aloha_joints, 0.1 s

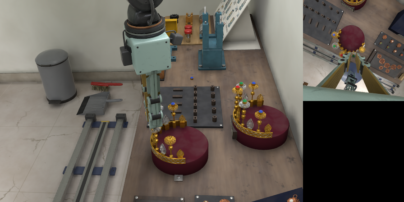R joints -25 35 131 0 14 5, 543 236 181, 0 0 -100, 34 -94 0, 20. Torso joints 229. Camera 657 -476 730, -13 81 -57, 99 11 -8
[-0.431, 0.607, 2.292, -0.001, 0.242, 0.084, 0.11, 0.229]

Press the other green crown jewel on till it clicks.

[-0.431, 0.607, 2.292, -0.001, 0.242, 0.085, 0.00, 0.229]
